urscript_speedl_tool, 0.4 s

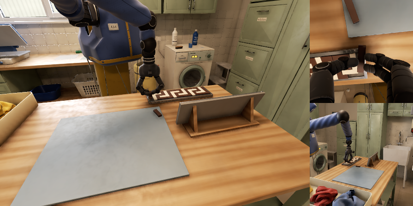R -31 371 719, 1 100 0, -100 1 -4, 12, tips 0 -18 159, 15 16 160, -15 16 160. Camera 430, -1 52 86, 100 1 0

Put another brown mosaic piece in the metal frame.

speedl(in_tool([-0.068, -0.005, 0.039, 0.01, -0.01, -0.37]), a=5)
rq_move(255)
set_thumb([0.000, 0.000, 0.000])
set_index([0.000, 0.000, 0.000])
set_middle([0.000, 0.000, 0.000])
